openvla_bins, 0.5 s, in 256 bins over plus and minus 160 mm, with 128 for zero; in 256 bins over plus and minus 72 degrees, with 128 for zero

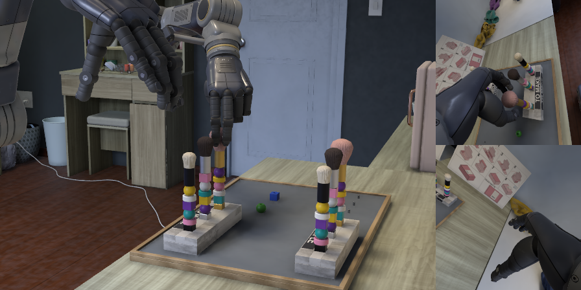R -103 -58 709, -1 98 22, 92 9 -37, 96, tips 15 -12 123, 21 106 124, 4 106 125, -13 107 122, -28 104 102. L 2 -18 1095, 0 97 23, -13 -23 97, 40, tips 15 -19 124, 24 -74 125, 6 -74 125, -10 -41 61, -22 -39 56. Base. Camera 1198, 1 -98 -22

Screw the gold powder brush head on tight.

128 128 128 128 128 128 255 128 128 128 128 128 128 128 128 128 128 128 128 128 128 128 128 127 127 128 29 105 107 128 128 128 128 128 128 128 128 128 128 128 128 129 129 130 128 128 128
